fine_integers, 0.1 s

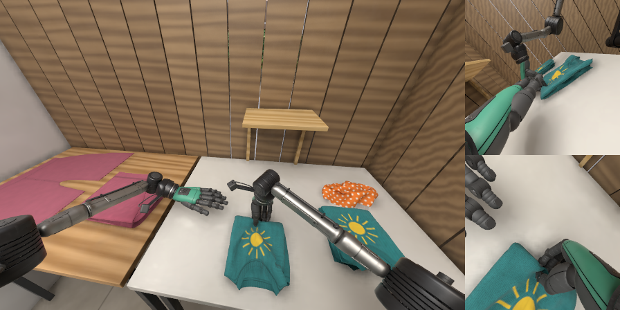R 497 -12 816, -40 0 -92, 92 0 -40, 0, tips 16 43 122, 23 56 124, 4 54 125, -13 52 122, -28 54 109. L 493 186 833, -1 -46 -89, 0 89 -46, 30, tips 55 -104 75, 27 -144 97, 4 -153 102, -18 -144 97, -40 -123 85. Base. Camera 135 14 1343, 83 13 -54, 15 -99 -1
49694,-1215,81616,-19931,-19959,4122,0,1635,4270,12207,2271,5581,12423,442,5364,12454,-1288,5187,12167,-2759,5366,10921,49307,18588,83335,-52,-30454,7460,2968,5529,-10382,7475,2686,-14364,9664,392,-15336,10158,-1809,-14427,9747,-3961,-12257,8488,0,0,0

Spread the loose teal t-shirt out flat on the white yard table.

49703,-1195,81589,-19931,-19959,4118,0,2046,7203,10535,1991,3799,11621,442,4364,11954,-1288,5087,12167,-2754,5335,10919,49313,18598,83321,-50,-30453,7458,3018,5537,-10427,7503,2676,-14333,9696,391,-15333,10163,-1801,-14401,9768,-3966,-12328,8460,-9,-7,1
